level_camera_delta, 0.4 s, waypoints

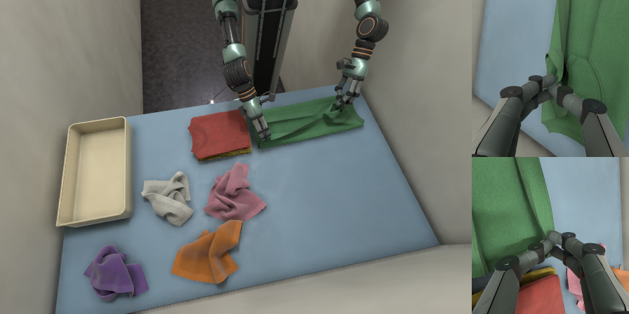R 103 700 393, 42 74 -52, 9 -61 -79, 0, tips 0 -5 146, 12 5 147, -12 6 147. L 381 657 505, -20 76 -62, -29 55 78, 0, tips 0 6 146, 12 -1 147, -12 -5 146. Base. Camera 760, 0 92 40, 100 0 0

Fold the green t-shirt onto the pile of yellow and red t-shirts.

R498512511486502496500t500516492i500488494m500488495 L492532531488498500500t500470480i500524485m500523487
